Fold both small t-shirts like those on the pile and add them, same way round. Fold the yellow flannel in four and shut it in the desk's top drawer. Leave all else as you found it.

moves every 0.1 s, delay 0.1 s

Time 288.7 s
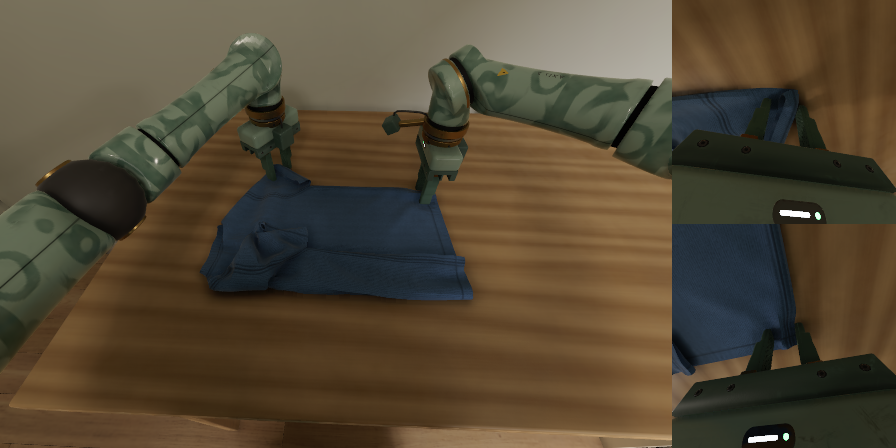C550 R547599353500600499500501600030e591535296 L473599369500600505560496580036e438555304 E503550

R500502500501500500491 L500501500500500500491
hold
R500502500500500500491
L500500500500500500491
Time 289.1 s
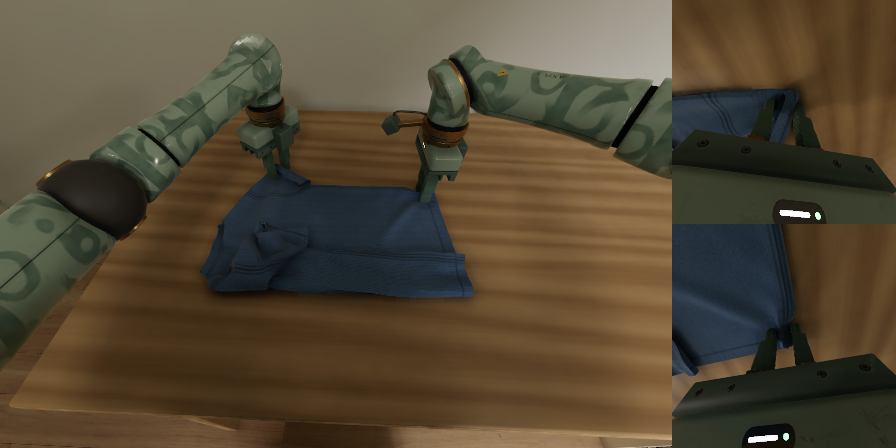C550 R547599353500600500500500600021e592535296 L473599369500600505560496580027e438555304 E503550

R500502500500500500494
L501500500500500500492
R501502500500500500497
L500500500500500500495
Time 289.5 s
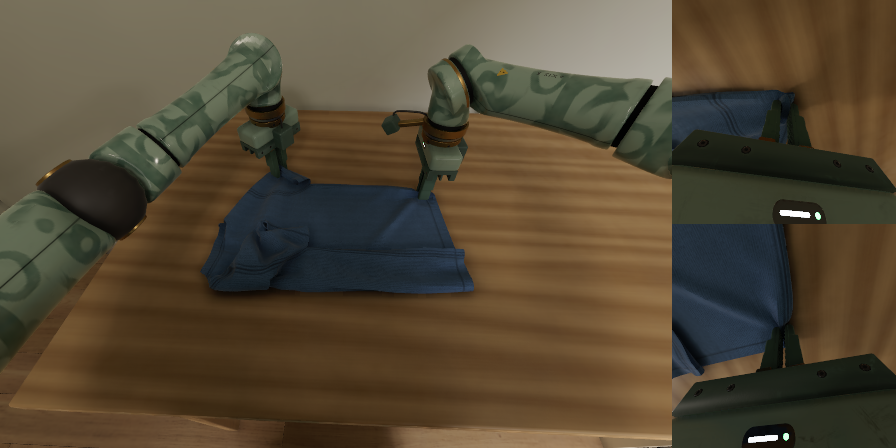C550 R547599353500600499500501600005e592535296 L473599368500600504560497580011e438555304 E503550

hold
L500501500500500500497
hold
hold
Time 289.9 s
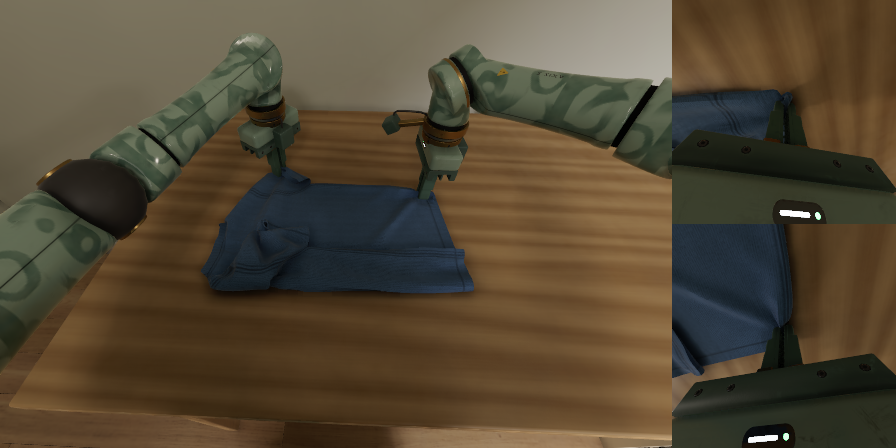C550 R547599353499600499500501600004e592535296 L474599369500600504560497580004e438555304 E503550

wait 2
R500496498502500499500 L500487495502495499500
R500490496504500499500 L500474490503490499500
R500485493505500500500 L499468486503488499500
R500485492505499500500 L500469483502488499500
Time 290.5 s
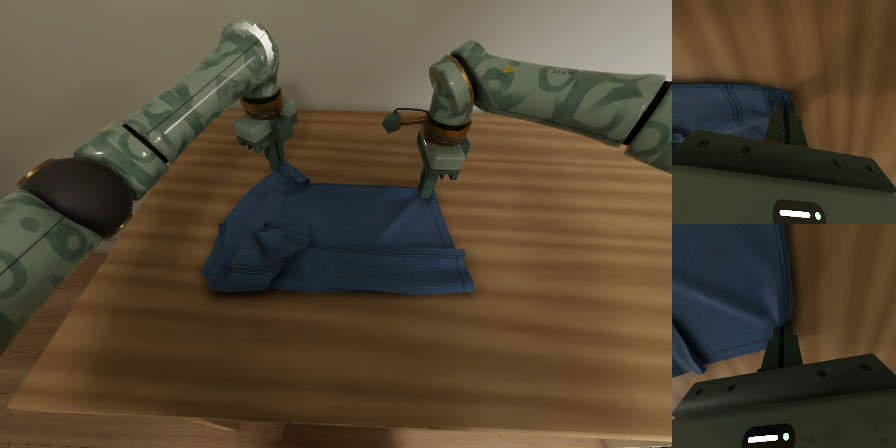C550 R547596352500600503500497600004e593534295 L474592366500600508553493585004e434554303 E503550

R500487492504499500500 L500472482502488498500
R500488491504500500500 L499474481502487498500
R500489490505500500500 L499475478503486498500
R501490490505500499500 L500477474503486498500
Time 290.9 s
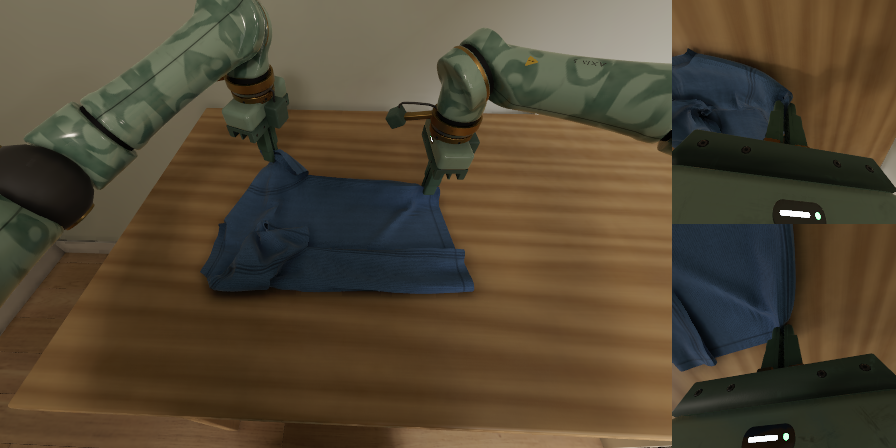C550 R547591348500600510500490600004e599531293 L473581359501599513536488593004e426550302 E503550

R500492489505500500500 L500479472503486498500
R499493488505500500500 L499482471502486497500
R500493487505500500500 L499486469502486497500
R500495487505500499500 L499490468503485497500
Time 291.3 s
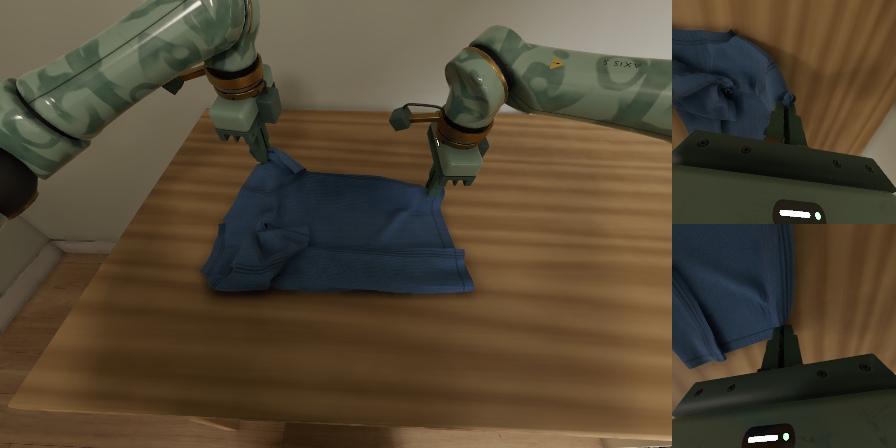C550 R547588344500599517500483599004e604529290 L473573349501598518519482597004e416543300 E503550

R500499487505500499500 L500496468503485497500e484494493
R500502487505499500500 L500503468503485497500
R500503487505499500500 L499508469503485496500
R500504487506500500500 L499510469504485495500
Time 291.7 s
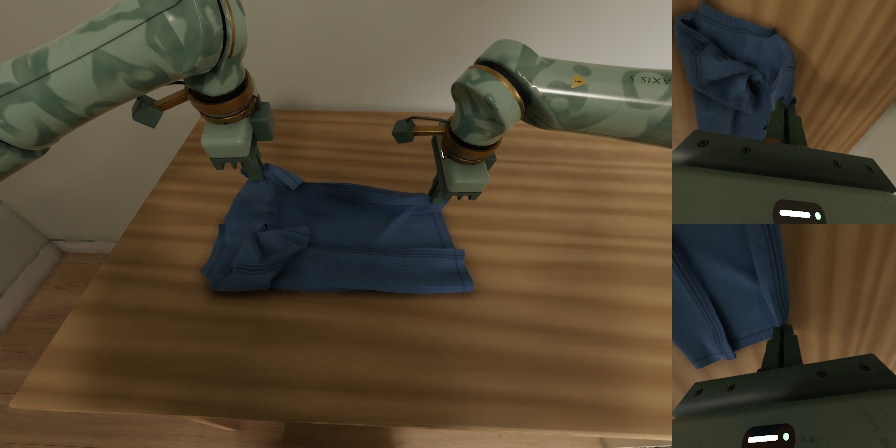C550 R547587338501597525499475597004e608528287 L474572335501597525494475597004e408540297 E503550

R500505487506500499500 L499514470504484495500
R500507488506500499500 L499517473504484496500
R501509490506500500500 L499521476503485496500
R500510492506500500500 L500523479503486495500
